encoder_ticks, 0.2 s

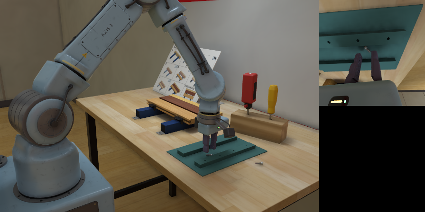R joints -10 42 -27 116 26 36 -149, 513 -75 36, 0 0 -100, -99 -14 0, 24. Torso joints 517. Base. Camera -52 -665 431, 52 80 -31, 84 -55 0
1930,2520,1745,3363,2347,2457,354,24,517,0,0,2048

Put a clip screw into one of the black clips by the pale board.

1943,2538,1763,3361,2367,2434,351,24,517,0,0,2048
